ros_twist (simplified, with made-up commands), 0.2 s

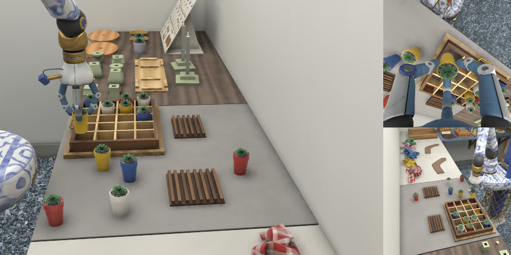R 313 259 128, 0 -1 -100, -4 100 -1, 39, tips 0 -26 146, 24 14 146, -24 14 146. Base. Camera 477 -896 639, 12 89 -44, 99 -12 2

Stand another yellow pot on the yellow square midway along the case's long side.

twist: {linear: {x: 0.007, y: 0.279, z: -0.004}, angular: {x: 0.00, y: 0.00, z: 0.00}}
gripper: {position: 0.024}
thumb: {thumb_x: 0.000, thumb_y: 0.000, thumb_z: 0.000}
index: {index_x: 0.000, index_y: 0.000, index_z: 0.000}
middle: {middle_x: 0.000, middle_y: 0.000, middle_z: 0.000}
cmd_vel: {linear: {x: 0.000, y: 0.000}, angular: {z: 0.00}}
